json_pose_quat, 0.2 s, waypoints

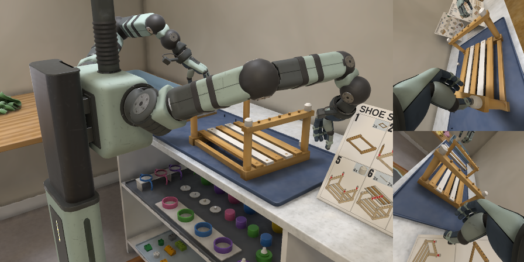R 468 -453 174, -1 1 -100, 43 90 1, 42, tips 13 12 105, 18 66 105, 3 66 105, -11 67 102. L 418 54 225, 5 3 -100, -68 74 -1, 30, tips 13 -18 105, 18 -61 105, 3 -61 105, -10 -61 102. Base. Camera -428 -1072 634, 55 75 -38, 80 -60 -2
{"right": {"position": [0.468, -0.453, 0.174], "rotation": [0.003, -0.220, -0.975, -0.004], "gripper": 0.042, "thumb": [0.013, 0.012, 0.105], "index": [0.018, 0.066, 0.105], "middle": [0.003, 0.066, 0.105], "ring": [-0.011, 0.067, 0.102]}, "left": {"position": [0.418, 0.054, 0.225], "rotation": [0.029, -0.362, 0.932, 0.006], "gripper": 0.030, "thumb": [0.013, -0.018, 0.105], "index": [0.018, -0.061, 0.105], "middle": [0.003, -0.061, 0.105], "ring": [-0.010, -0.061, 0.102]}, "base": [0.000, 0.000, 0.000]}

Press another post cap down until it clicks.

{"right": {"rotation": [-0.001, -0.218, -0.976, -0.002], "gripper": 0.043, "thumb": [0.013, 0.011, 0.104], "index": [0.018, 0.067, 0.105]}, "left": {"position": [0.418, 0.054, 0.221], "rotation": [0.026, -0.362, 0.932, 0.003], "index": [0.019, -0.059, 0.105], "middle": [0.003, -0.060, 0.105], "ring": [-0.010, -0.060, 0.102]}, "base": [0.000, 0.000, -0.001]}
